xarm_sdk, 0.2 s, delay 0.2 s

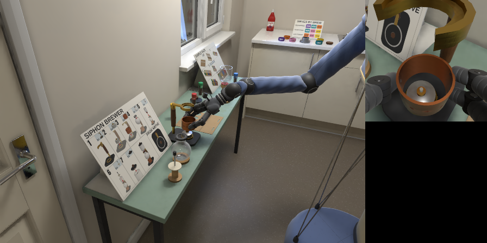R 867 151 101, 67 45 -59, 56 -83 0, 64, tips 0 -46 176, 15 41 178, -15 41 178. Base. Camera 423 1225 775, 36 -79 -50, -91 -41 0
arm.set_servo_cartesian([866.7, 150.7, 100.5, 179.7, -53.9, 34.6])
arm.set_gripper_position(357)
arm.move_thumb(0.0, -45.6, 176.3)
arm.move_index(15.2, 40.8, 177.9)
arm.move_middle(-15.2, 40.9, 177.6)
base.move(0.0, 0.0, 0.0)

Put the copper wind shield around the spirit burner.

arm.set_servo_cartesian([867.8, 156.7, 99.5, 179.6, -53.9, 35.4])
arm.set_gripper_position(274)
arm.move_thumb(0.0, -19.8, 170.4)
arm.move_index(15.2, 20.1, 173.9)
arm.move_middle(-15.2, 20.2, 173.6)
